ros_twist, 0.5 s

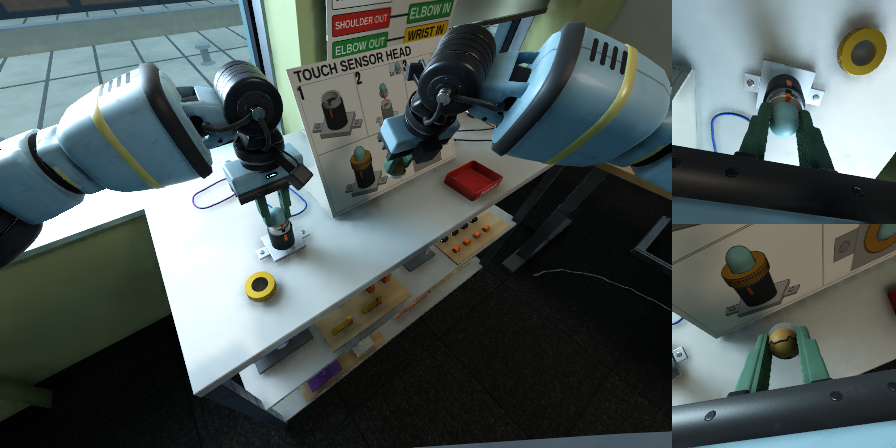R 629 -143 134, 42 8 -90, 32 -95 6, 26. L 549 89 85, 0 0 -100, -52 85 0, 26. Base. Camera 217 -4 429, 66 -3 -75, -5 -100 0

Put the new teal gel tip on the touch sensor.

right_twist: {linear: {x: 0.000, y: 0.000, z: 0.000}, angular: {x: 0.00, y: 0.00, z: 0.00}}
right_gripper: {position: 0.000}
left_twist: {linear: {x: -0.001, y: -0.001, z: -0.010}, angular: {x: 0.00, y: 0.00, z: 0.00}}
left_gripper: {position: 0.000}
cmd_vel: {linear: {x: 0.000, y: 0.000}, angular: {z: 0.000}}
